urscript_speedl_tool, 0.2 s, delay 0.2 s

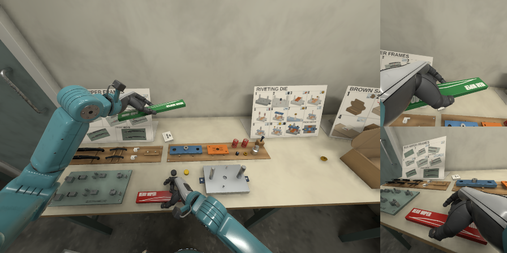R -100 539 198, -74 67 -3, -4 0 100, 47, tips 15 5 125, 15 89 126, 6 44 74. L -149 277 415, 71 65 27, 36 0 -93, 22, tips 15 -21 124, 15 -70 125, 6 -45 63. Base. Head 9 42. Camera 569, 0 67 74, 100 0 0

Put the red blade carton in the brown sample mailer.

speedl(in_tool([-0.001, 0.000, 0.003, 0.00, 0.00, 0.00]), a=5) # right
rq_move(154) # right
set_thumb([0.000, 0.006, 0.000]) # right
set_index([0.000, -0.012, 0.000]) # right
set_middle([0.000, 0.000, 0.000]) # right
speedl(in_tool([0.000, 0.000, 0.000, 0.00, 0.00, 0.00]), a=5) # left
rq_move(237) # left
set_thumb([0.000, 0.000, 0.000]) # left
set_index([0.000, 0.000, 0.000]) # left
set_middle([0.000, 0.000, 0.000]) # left
set_base([0.000, 0.000, 0.00])
set_head([0.00, 0.00])
